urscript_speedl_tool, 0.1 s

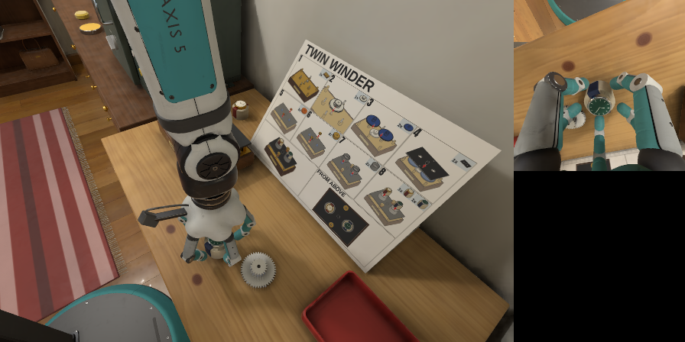R -51 467 226, 0 100 0, 61 0 79, 62, tips 0 -39 146, 38 -12 146, 23 31 146, -23 32 147, -38 -12 147. Camera 505, 4 76 65, 100 -5 0

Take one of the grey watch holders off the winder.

speedl(in_tool([0.001, 0.001, -0.095, 0.00, 0.00, 0.00]), a=5)
rq_move(154)
set_thumb([0.000, 0.000, 0.000])
set_index([0.000, 0.000, 0.000])
set_middle([0.000, 0.000, 0.000])
set_ring([0.000, 0.000, 0.000])
set_little([0.000, 0.000, 0.000])
